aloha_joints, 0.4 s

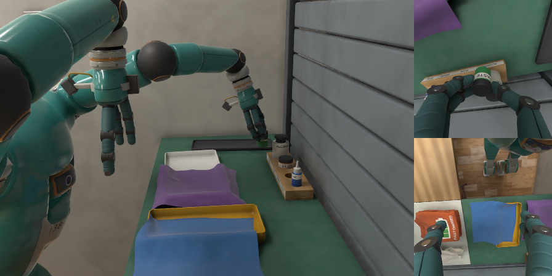R joints 152 83 -75 127 133 -101 -8, 327 -176 243, 0 0 -100, 0 100 0, 126, tips 0 -75 146, 12 74 147, -12 74 147. L joints 148 6 122 86 -91 -75 -166, 656 311 110, 36 -11 -93, 31 95 1, 25, tips 0 21 145, 12 -22 147, -12 -20 146. Torso joints 335. Base. Camera 484 -841 477, 0 95 -31, 100 -1 -3
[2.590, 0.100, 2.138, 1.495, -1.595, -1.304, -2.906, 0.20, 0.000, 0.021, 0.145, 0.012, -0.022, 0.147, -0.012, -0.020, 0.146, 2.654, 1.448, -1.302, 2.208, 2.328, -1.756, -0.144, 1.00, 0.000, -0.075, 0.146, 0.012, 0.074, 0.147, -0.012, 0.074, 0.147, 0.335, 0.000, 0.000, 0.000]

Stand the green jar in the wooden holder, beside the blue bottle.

[2.537, 0.030, 2.122, 1.286, -1.548, -1.383, -2.882, 0.08, 0.000, 0.008, 0.140, 0.012, -0.010, 0.143, -0.012, -0.010, 0.143, 2.652, 1.448, -1.303, 2.210, 2.327, -1.754, -0.145, 1.00, 0.000, -0.075, 0.146, 0.012, 0.074, 0.147, -0.012, 0.074, 0.147, 0.336, 0.000, 0.000, 0.000]
